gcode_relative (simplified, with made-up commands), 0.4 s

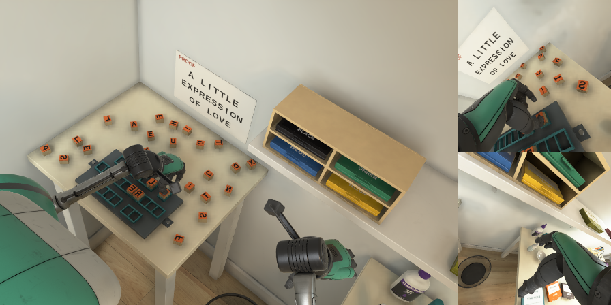R 543 -54 274, 0 0 -100, 100 0 0, 96, tips 15 -12 123, 21 106 124, 4 106 125, -13 107 122, -28 104 102. L 431 377 56, 0 0 -100, -91 -41 0, 21, tips 15 -22 124, 15 -72 125, 6 -44 70, -10 -40 62, -22 -40 56. Base. Camera 132 -235 1060, 39 50 -77, 87 -47 13

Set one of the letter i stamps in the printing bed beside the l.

T2 G91 G1 X48.5 Y-1.0 Z-14.7 A0.0 B0.0 C0.0 S21.1
T2 M100 (middle) 0.0 0.3 1.3
T2 M100 (ring) 0.1 0.3 2.7
T2 M100 (little) -0.5 0.2 1.1
